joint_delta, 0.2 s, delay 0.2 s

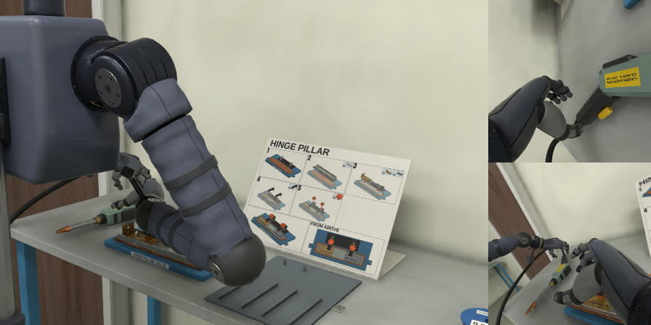R joints 16 30 -77 116 -57 -22 143, 319 129 148, -1 94 -34, 94 13 32, 51, tips 15 2 124, 15 92 126, 6 43 74, -10 40 66, -22 40 59. L joints 3 57 -18 100 47 -34 -39, 539 404 69, 43 37 -82, -65 76 0, 57, tips 15 -11 124, 21 -83 125, 4 -83 125, -12 -84 122, -27 -82 111. Torso joints 836. Base. Camera -451 -894 535, 74 63 -23, 65 -76 3

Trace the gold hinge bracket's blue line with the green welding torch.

R500500500500500500500499t500500500i500500500m501501500r500500500l500500500 L499500490485511519484501t500500500i500500500m500500500r500500500l499497498 B500500500
